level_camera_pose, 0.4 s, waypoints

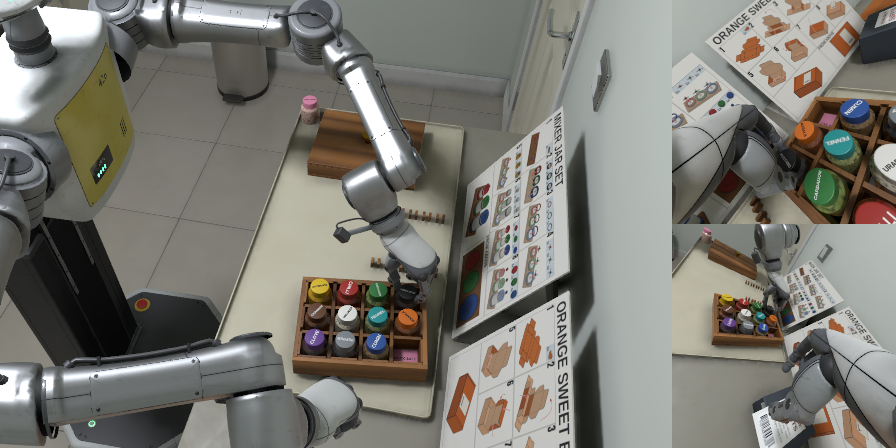R -16 905 391, -1 100 0, 70 1 72, 32, tips 13 17 134, 16 84 135, 7 47 80, -11 44 72. L 140 1024 712, 3 100 -3, -81 4 59, 18, tips 14 -25 134, 17 -71 135, 7 -48 68, -12 -46 60. Base. Camera 1099, 0 76 65, 100 0 0
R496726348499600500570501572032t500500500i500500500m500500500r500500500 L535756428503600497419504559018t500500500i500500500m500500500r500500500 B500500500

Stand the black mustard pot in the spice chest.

R496726348499600500570500572031m500500499 L535756428503600497419504559020t500502500i500498500
